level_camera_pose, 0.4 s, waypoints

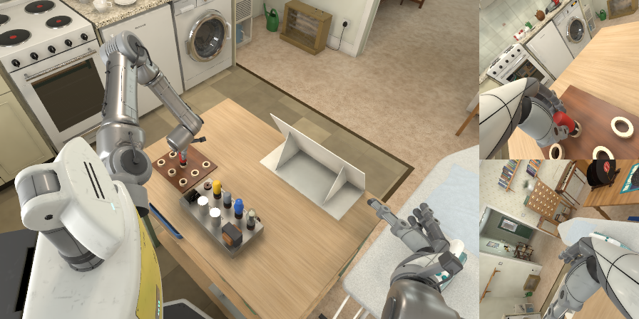R 304 512 318, -16 10 98, 89 44 10, 104, tips 9 -10 133, 25 112 135, 7 113 135, -11 113 131. L -232 1033 896, 1 100 0, 40 -1 -92, 21, tips 16 -32 134, 26 -69 136, 6 -70 135, -11 -44 68. Camera 1116, 1 76 64, 100 -1 0
R576628329484510598589544510104t500500500i500500500m500500500r500500500 L442758474501600500540499408021t500500500i500500500m500500500r500500500

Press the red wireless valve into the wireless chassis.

L442758474501600500540499408006t504461483i497522491m500520491r500499495
